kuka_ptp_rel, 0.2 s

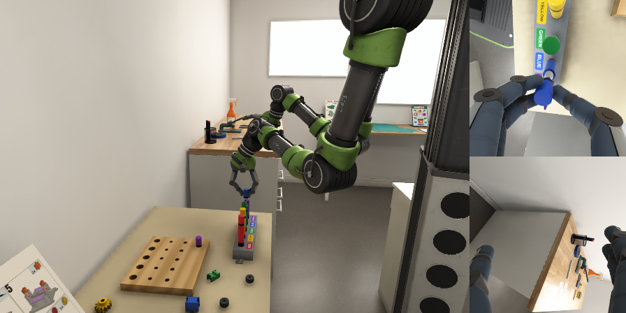R joints 18 3 121 0 -107 0, 569 -374 320, 80 -25 -54, 52 -16 84, 126, tips 0 -75 146, 12 74 147, -12 74 147. L joints -41 10 93 -30 -83 -123, 468 -55 165, -8 -2 -100, 95 30 -8, 7, tips 0 12 143, 12 -14 146, -12 -12 145. Torso joints 755. Base. Camera 73 889 594, 40 -87 -28, -91 -42 0

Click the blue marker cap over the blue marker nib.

L: PTP_REL {A1 0.09, A2 0.39, A3 -0.77, A4 0.05, A5 -0.17, A6 -0.18}
L: GRIP(0.0)
L: SET_index({index_x 0.0, index_y 1.6, index_z -1.5})
L: SET_middle({middle_x 0.0, middle_y 1.4, middle_z -0.7})
